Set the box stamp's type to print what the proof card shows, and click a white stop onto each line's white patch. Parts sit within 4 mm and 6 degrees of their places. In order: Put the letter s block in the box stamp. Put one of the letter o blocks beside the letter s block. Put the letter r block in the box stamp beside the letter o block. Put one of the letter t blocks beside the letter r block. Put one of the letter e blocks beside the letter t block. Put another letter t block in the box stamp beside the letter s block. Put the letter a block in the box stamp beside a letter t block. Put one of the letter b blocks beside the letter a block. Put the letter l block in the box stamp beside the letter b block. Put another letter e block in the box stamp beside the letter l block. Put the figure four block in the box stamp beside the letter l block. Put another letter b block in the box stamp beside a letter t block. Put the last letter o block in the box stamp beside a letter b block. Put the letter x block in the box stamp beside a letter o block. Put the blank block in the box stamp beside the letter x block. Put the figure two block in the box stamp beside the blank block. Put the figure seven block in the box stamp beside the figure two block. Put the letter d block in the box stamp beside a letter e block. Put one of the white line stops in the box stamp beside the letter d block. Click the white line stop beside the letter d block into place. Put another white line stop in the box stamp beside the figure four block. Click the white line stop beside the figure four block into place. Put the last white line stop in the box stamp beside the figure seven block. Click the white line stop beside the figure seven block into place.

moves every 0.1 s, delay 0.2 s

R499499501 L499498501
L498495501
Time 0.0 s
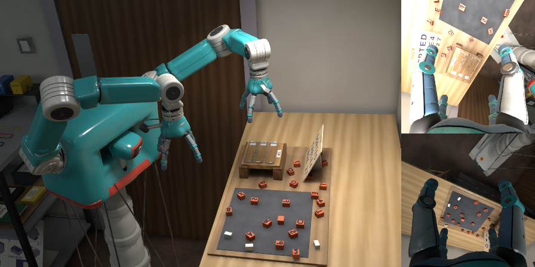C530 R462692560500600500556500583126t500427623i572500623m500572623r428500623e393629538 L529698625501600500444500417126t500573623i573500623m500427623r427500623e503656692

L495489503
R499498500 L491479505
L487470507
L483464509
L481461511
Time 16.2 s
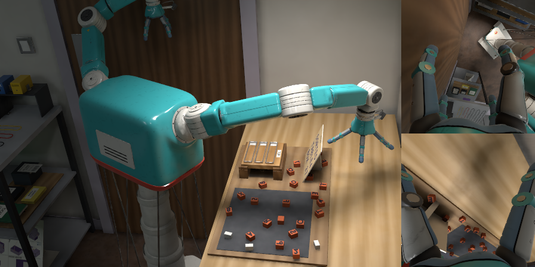C530 R612741614492600502476500403126t500396600i603500602m500603602r397500602e552672584 L435669772500600500574500433126t500573623i573500623m500427623r427500623e369644760

R470539506499500495500
R471529506500500496500e496503485
R477517504500500497500
R487508502
hold
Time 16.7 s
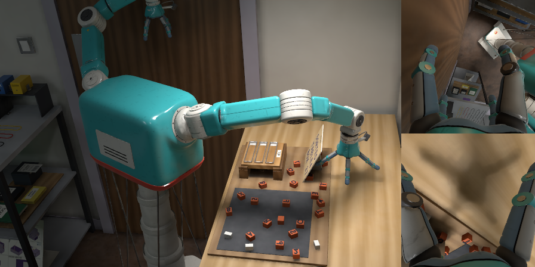C530 R600764617499600500476500403126t500396600i603500602m500603601r397500602e550675578 L434669772500600500574500433126t500573623i573500623m500427623r427500623e369644760

hold
hold
hold
hold
R498503499
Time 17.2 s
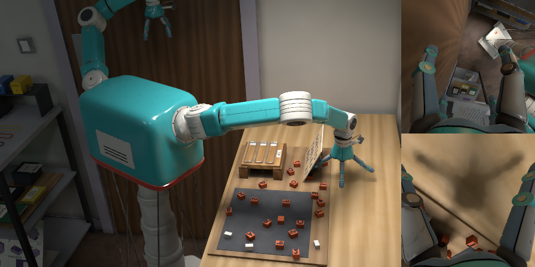C530 R598766618500600500476500403126t500395600i603500601m500603601r397500601e550675578 L434669772500600500574500433126t500573623i573500623m500427623r427500623e369644760

R497507498500501499500
R496510498
R495510499500501500500
R496508500
R497505500
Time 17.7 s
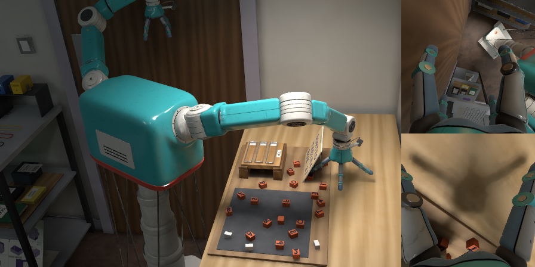C530 R597769618500600500475500403126t500395599i603500601m500603601r397500601e551676578 L434669772500600500574500433126t500573623i573500623m500427623r427500623e369644760

R497502498
R498500496
R498499493
R497499490
R497499488
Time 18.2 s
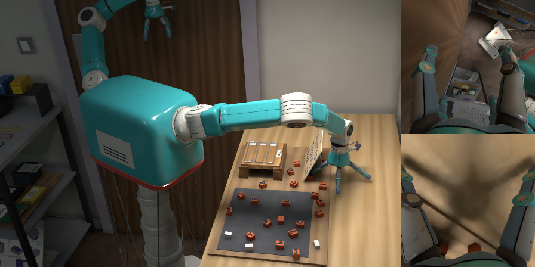C530 R595772617500600500474500403126t500395599i603500601m500603601r397500601e550676578 L434669772500600500574500433126t500573623i573500623m500427623r427500623e369644760

R497499487
R497499487
R497499487
R497498488
R497498490
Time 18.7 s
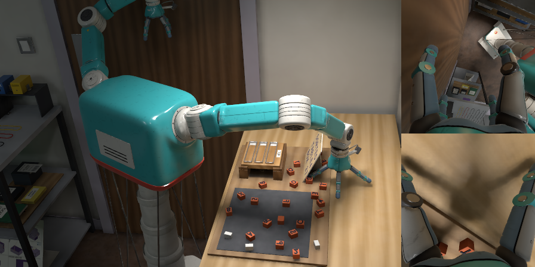C530 R594772610500600500475500403126t500395599i603500601m500604601r397500601e548676572 L434669772500600500574500433126t500573623i573500623m500427623r427500623e369644760

R498499492
R499499495
hold
hold
hold
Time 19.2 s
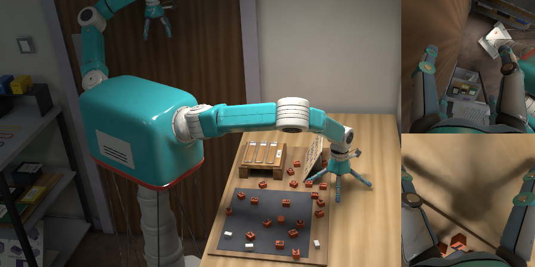C530 R593772606500600499475499403126t500395599i604500601m500604601r396500601e547676570 L434669772500600500574500433126t500573623i573500623m500427623r427500623e369644760

R501497500
R502494500
R503490500
R507488500501503500500
R518487502501514501500
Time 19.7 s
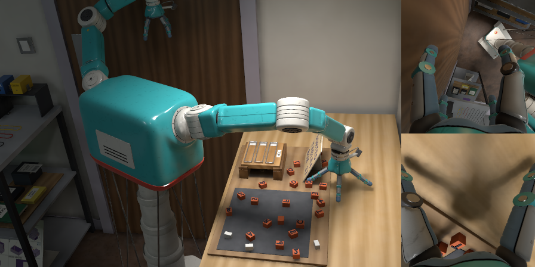C530 R593771606500600499475500403126t500395599i604500601m500604601r396500601e547675570 L435669772500600500574500433126t500573623i573500623m500427623r427500623e369644760

R529487506501527503500
R535488515500540504500
R535489523499549505500
R529491532498553504500
R522494539497554502500
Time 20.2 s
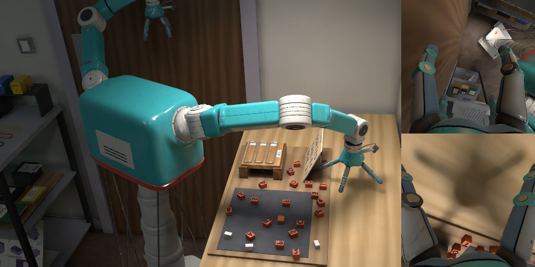C530 R607764611496600502433498426126t500395599i604500601m500604600r396500601e553679582 L435669772500600500574500433126t500573623i573500623m500427623r427500623e369644760

R513497542496553500500
R503499542495552499500
R493501538496546498500
R485504531497538496500
R482506522498526496500e499492502
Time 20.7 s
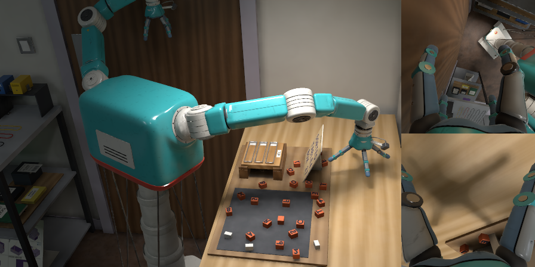C530 R615763632494600501402494516126t500395599i604500600m500604600r396500600e557683603 L435669772500600500574500433126t500573623i573500623m500427623r427500623e369644760

R484505513499515496500
R491502505
R496499501501502499500
hold
R499499499500500500500
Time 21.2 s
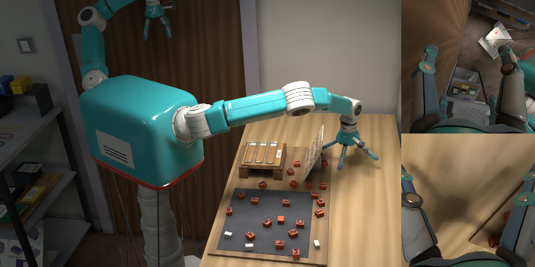C530 R609765641500600500412501548126t500395599i604500600m500604600r396500600e556679603 L435669772500600500574500433126t500573623i573500623m500427623r427500623e369644760

hold
hold
R499503499
R498507499500499501500
R496510500
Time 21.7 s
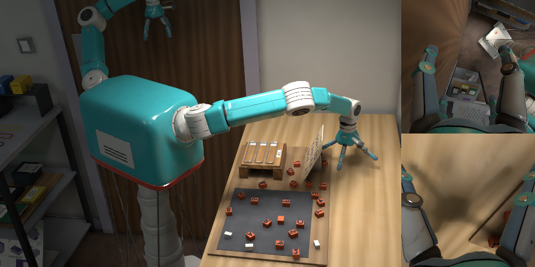C530 R609766641501600500413501549126t500395599i604500600m500604600r396500600e556680603 L435669772500600500574500433126t500573623i573500623m500427623r427500623e369644760

R495510501
R495507501
R497505500
R498503500
R500501502
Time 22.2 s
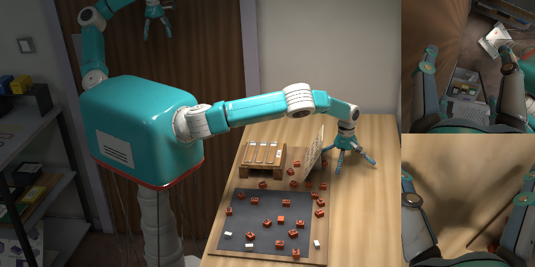C530 R607771642500600500412500548126t500395599i604500600m500604600r396500600e557682604 L435669772500600500574500433126t500573623i573500623m500427623r427500623e369644760

R501499504
R501498505
R501498507
R502499508
R502499508
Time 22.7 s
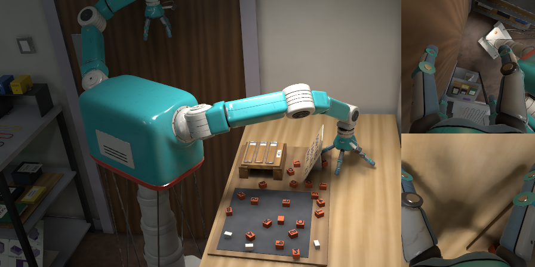C530 R607772643500600500412500548126t500395599i604500600m500604600r396500600e557683605 L435669772500600500574500433126t500573623i573500623m500427623r427500623e369644760

R502499507
R502498507
R501498506
R500499504
R501499502
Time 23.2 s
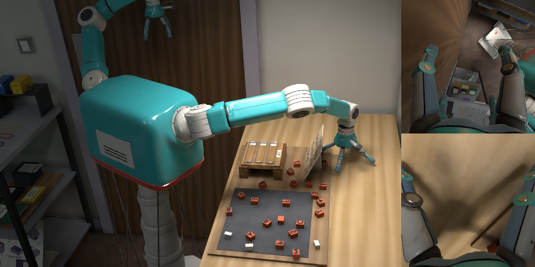C530 R609772648500600500412500548126t500395599i604500600m500604600r396500600e557685610 L435669772500600500574500433126t500573623i573500623m500427623r427500623e369644760

hold
hold
R499498500
hold
hold
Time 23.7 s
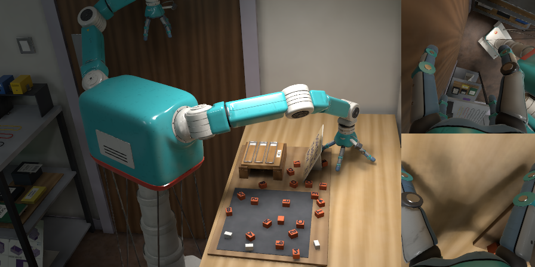C530 R609772649500600500412500548126t500395599i604500600m500604600r396500600e557686611 L435669772500600500574500433126t500573623i573500623m500427623r427500623e369644760

hold
R500497498
R501494497
R503490497
R505487498
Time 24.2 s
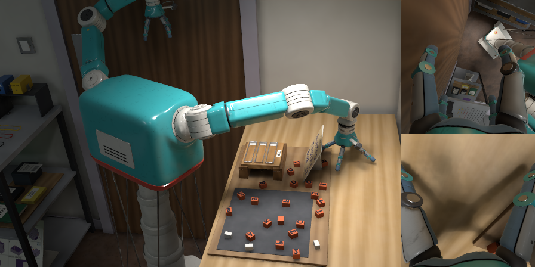C530 R609771649500600500412500548126t500395599i604500600m500604600r396500600e557685610 L435669772500600500574500433126t500573623i573500623m500427623r427500623e369644760

R507485498
R508484498
R508486498
R506489499
hold
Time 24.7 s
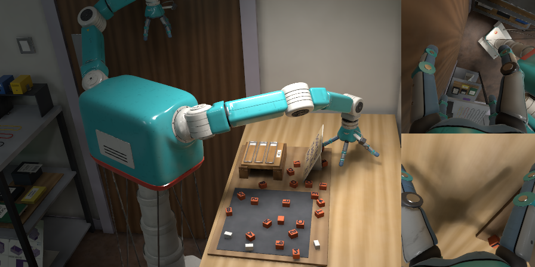C530 R613765648500600500412500548126t500395599i604500600m500604600r396500600e557684611 L435669772500600500574500433126t500573623i573500623m500427623r427500623e369644760

hold
hold
R500498499t500501501i500500499m500500501r500500499
Rt500508509i493500508m500493508r507500508
Rt500519518i482500516m500482516r518500516
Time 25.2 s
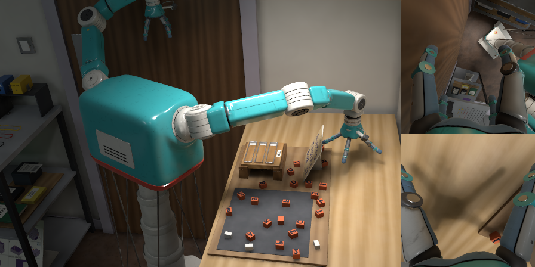C530 R614763648500600500412500548126t500395599i604500600m500604600r396500600e557684611 L435669772500600500574500433126t500573623i573500623m500427623r427500623e369644760

Rt500526520i474500519m500474519r526500519
Rt500525516i476500515m500475516r524500515
Rt500516508i485500507r515500507
hold
Ri499500499r501500499
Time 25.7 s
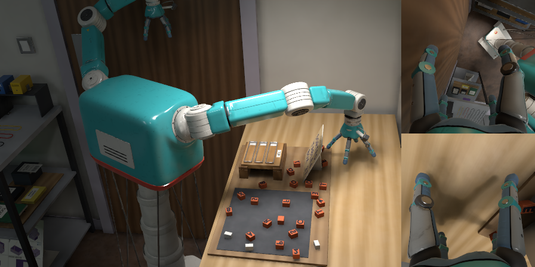C530 R614763648500600500412500548126t500420620i578500622m500581619r422500622e557684611 L435669772500600500574500433126t500573623i573500623m500427623r427500623e369644760

hold
R499499500500501500500t500508500i493500499m500491500r507500499
R498498500499503499500t500512500i488500500m500487500r512500500
R498497500499506499500t500511500i489500500m500488500r511500500
R498496500499509499500t500509500i489500500m500489500r511500500
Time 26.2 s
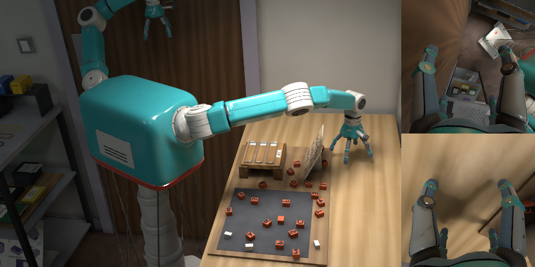C530 R614763648500600500413500549126t500429623i571500623m500571623r429500623e557684611 L435669772500600500574500433126t500573623i573500623m500427623r427500623e369644760

R497496501499512499500t500506500i489500500m500488500r511500500
R497496503498514499500t500505500i489500500m500488500r511500500
R496495504498516499500t500505500i489500500m500489500r511500500
R496495505498517499500t500506500i489500500m500488500r511500500
R496495506497518499500t500508500i489500500m500488500r511500500
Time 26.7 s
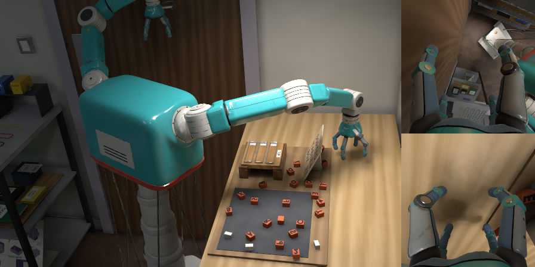C530 R613762649501600497425503566092t500445624i551500623m500550623r449500623e556681613 L435669772500600500574500433126t500573623i573500623m500427623r427500623e369644760

R496494507497519499500t500508500i488500500m500488500r512500500
R496494509497520499500t500509500i488500500m500488500r512500500
R495494510496520499500t500508500i489500500m500495500r511500500
R495493510496519499500t500511500i494500500m500494500r506500500e498504513
R494493511497518499500t500512500i496500500r504500500e499506509
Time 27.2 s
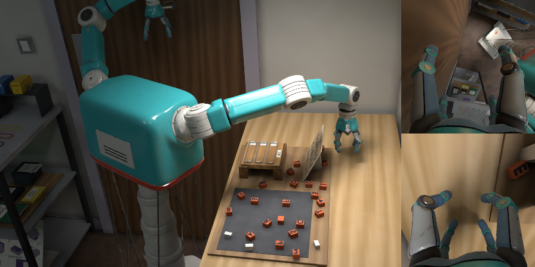C530 R611759653501600491454508588065t500456624i535500624m500534623r465500624e555681619 L435669772500600500574500433126t500573623i573500623m500427623r427500623e369644760

R493494511497517499500t500505499i492500498m500492498r508500498
R492495512497516499500t500516495i475500490m500475490r525500490
R491494512497514499500t500505499i495500499m500495499r505500499
R490495511497512499500t500514496i487500495m500486495r513500495
R488496509498509499500t500496502i514500504m500513504r486500504
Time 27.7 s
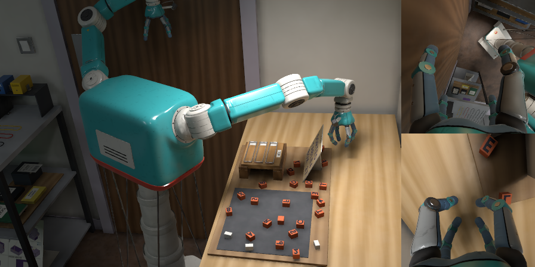C530 R607757660498599485485515598033t500472621i518500620m500519619r482500620e554682625 L435669772500600500574500433126t500573623i573500623m500427623r427500623e369644760

R486496508499506499500
R485497507500503499500m500513504
R485499506501501499500
R486501505502499499500
R486503505502497499500
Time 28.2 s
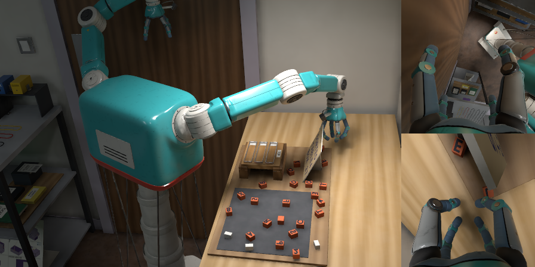C530 R601755665497598482497518598042t500471623i527500622m500527622r473500622e553679627 L435669772500600500574500433126t500573623i573500623m500427623r427500623e369644760

R487504504503495498500
R488505503503495498500
R490504502503495499500
R491504501502494499500
R493503501502495499500
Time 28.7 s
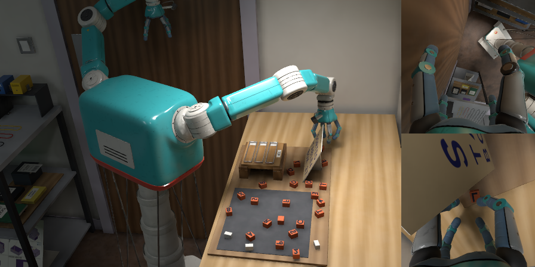C530 R595758668501599486492514599045t500471623i529500623m500529623r471500623e553675623 L435669772500600500574500433126t500573623i573500623m500427623r427500623e369644760

R496502500501497499500
R498500499501498499500
hold
hold
hold
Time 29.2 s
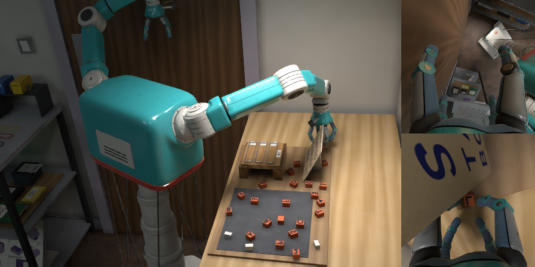C530 R592760669505599490485511598046t500471623i529500623m500529623r471500623e553673621 L435669772500600500574500433126t500573623i573500623m500427623r427500623e369644760

R499499500
hold
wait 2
R500502499
R500506499500501500500
R500508500
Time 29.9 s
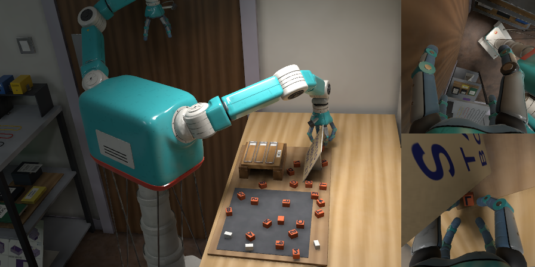C530 R592761669505599490485511598046t500471623i529500623m500529623r471500623e553673621 L435669772500600500574500433126t500573623i573500623m500427623r427500623e369644760

R500509500
R499507500
R499505499t500504500i497500500m500496500r503500500
Rt500511500i489500500m500489500r511500500
R500500499t500503499i496500499m500495498r504500499
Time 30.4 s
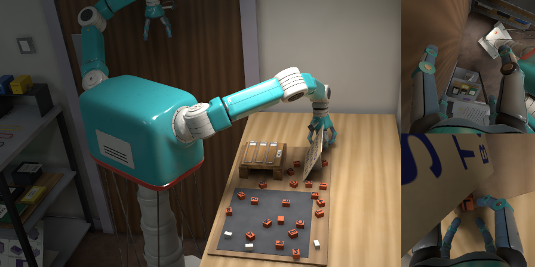C530 R592765669504599490486511598045t500471623i529500623m500529623r471500623e554676623 L435669772500600500574500433126t500573623i573500623m500427623r427500623e369644760

Rt500502500i499500500m500497500r501500500
Rt500504500i501500500m500495500r504500500
Rt500504501i502500501m500497501r503500501
Rt500504500m500496500
Rt500501500i499500500m500499500
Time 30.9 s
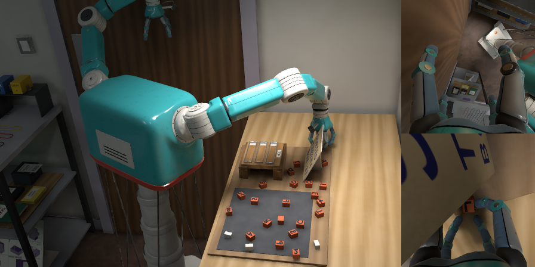C530 R592766669504599489486511598030t500478623i525500623m500522623r477500623e554677623 L435669772500600500574500433126t500573623i573500623m500427623r427500623e369644760

Rt500504498i494500498m500495498r505500498
Rt500505498i492500497m500493497r506500497
Rt500503498i494500498m500495498r504500498
Rt500503499i494500499m500496499r503500499
Rt500503499
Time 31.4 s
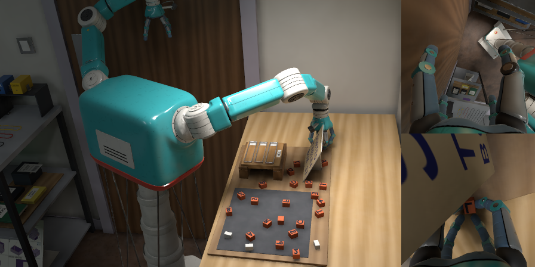C530 R592766669504599490486511598020t500482622i524500622m500515621r483500621e554677623 L435669772500600500574500433126t500573623i573500623m500427623r427500623e369644760

Rt500504499i494500498
Rm500499499r502500499
R500497499i493500497m500499499
R500493500m500499499
R499489500t500504498
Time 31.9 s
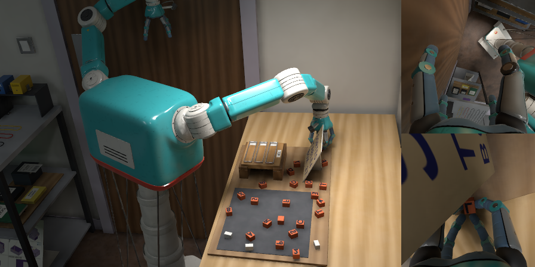C530 R592766669504599489486511598017t500482623i523500623m500512620r485500620e554676623 L435669772500600500574500433126t500573623i573500623m500427623r427500623e369644760

R498486501m500499500r501500500
R493484509496497500500t500505498
R485482517492494500500i492500497
R476481514490493500500m500499499r501500499
R470481504490493500500r502500499
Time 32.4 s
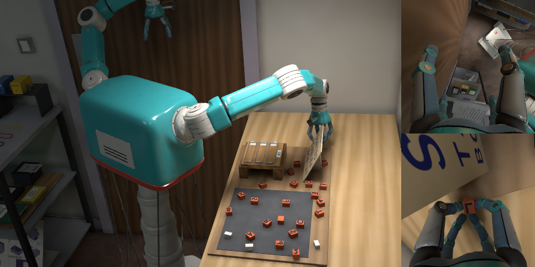C530 R590759672504599486482515597016t500482622i523500623m500511620r486500620e553674624 L435669772500600500574500433126t500573623i573500623m500427623r427500623e369644760

R467484487492494500500i491500497m500499499
R465487471495495500500t500505498m500499500
R467491455498495500500e504479456
R470494444501496501500t500506497i490500496m500498499r501500499e508489438
R473497437503496502500t500507497i488500496m500497499r502500499e507500425
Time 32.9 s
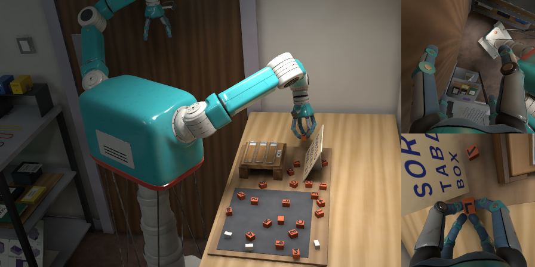C530 R573752666507596473471528592015t500482622i523500623m500510619r488500619e549664625 L435669772500600500574500433126t500573623i573500623m500427623r427500623e369644760

R476499433504497502500i487500495r503500499e502510417
R478502431505498502500m500498499e493518412
R482505431507498502500
R484508432507498503500
R486509433507499503500
